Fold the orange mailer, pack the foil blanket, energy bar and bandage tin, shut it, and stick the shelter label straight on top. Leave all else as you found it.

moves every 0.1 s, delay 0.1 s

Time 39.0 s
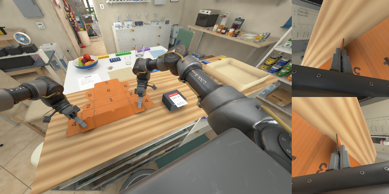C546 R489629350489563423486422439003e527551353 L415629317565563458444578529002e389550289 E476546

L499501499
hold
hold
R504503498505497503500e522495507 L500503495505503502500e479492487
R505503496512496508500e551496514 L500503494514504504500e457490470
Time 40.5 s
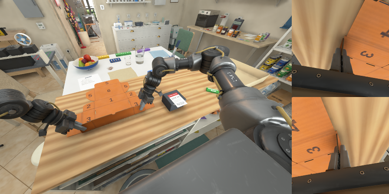C546 R490629349463590478550499413002e575549357 L415630314541590514466501594002e357546254 E476546

R497503509511479506500 L497501511512530506500
R497503509507483503500 L498501514506533505500e516487524
R498503507504487502500 L499500515503534504500e522485531
R498503507503489501500 L500500516502535505500e528485536
R498503507503489501500 L502500515502535505500e534483538
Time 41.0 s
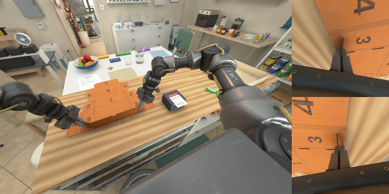C546 R489629350465591477569508428002e572547357 L415629320541591500516493598002e365541266 E476546

R498503506502489500500 L504501514501534505500
R498503506502490500500 L505500514501534505500
R498503505502490500500 L507500513501535506500
R498503505503489500500 L509500512502535506500
R498503505503489500500 L510501511501535506500e546492530
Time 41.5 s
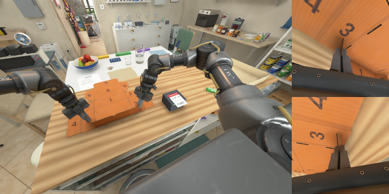C546 R488628352470592474581510442002e566545357 L418628325529593478568496573002e386533284 E476546

R497503505502489499500 L510501510501534505500e545498527
R497503505502489499500 L511502508501534505500e544501524
R497503504502489499500 L512502507501534505500e542499519
R497503504502490499500 L513502505501534505500
R497503504502490499500 L513502504501534505500
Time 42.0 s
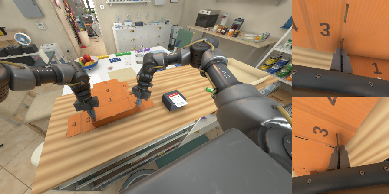C546 R486628353477593471590509458002e559542358 L424628329506594467597502523002e408532296 E476546

R497503504502489499500 L513502502501534505500e535496510
R496503504502489499500 L513502500500533505500
R496503503502489499500 L513502499500534505500
R496502503502489499500 L512503498499532505500e525496503
L507502498500522503500e512500502
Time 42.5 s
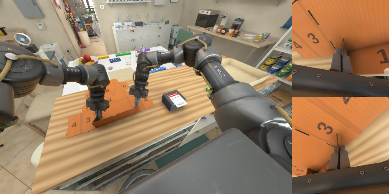C546 R483628354484594468597508476002e551540357 L431629328478593471592510461002e425530300 E476546

L502502499500509502500
R500503502501498500500
R499503502501497500500 L498501500500498500500
R496503502502490499500 L495501501501488499500
R492502503502481498500 L490501503502477498500
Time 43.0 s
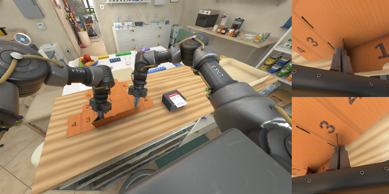C546 R482628354488594468598508484002e547539356 L431629328480593470594509467002e424531300 E476546

R489502502502473497500 L486501504502470497500
R486502501503470496500 L484500503502468496500e469505494
R486502499503468496500 L485500501502468496500
R486502498503467496500 L486501499503468497500
R486502496503466496500 L487501498502469496500
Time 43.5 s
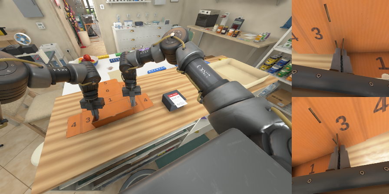C546 R477628353511595470593501536002e523534349 L424628329504595468598503521002e409534296 E476546

R487503495503466496500e453498477 L487501497502470496500
R488503493504467496500e458499477 L488501496502471496500
R488503492504467496500 L489501495502471497500
R489503491503467496500 L491501494502472496500
R490504490503467496500e471499478 L491502493502472496500
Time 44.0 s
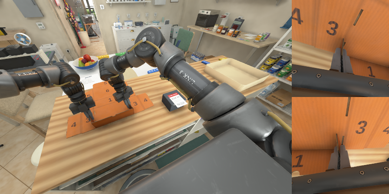C546 R472628350529594483564494577002e502532337 L419628327521595477578497562002e388539287 E476546

R492504489503467496500e477499481 L493502492502472496500
R493504489502468496500e480499482 L494502492502474496500
R495504492502478497500e486499487 L497502495501482497500
hold
R499503500
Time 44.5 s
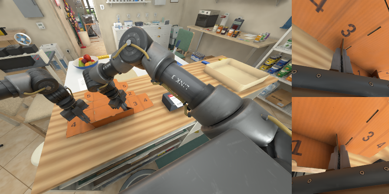C546 R469628346537593500527490596003e495530331 L416628323531594489552493585002e374543276 E476546

hold
hold
R501502505501511502500 L502501501501501499500
R503502509501523504500 L503501502502503500500
R505501512501529505500 L503501502502504500500
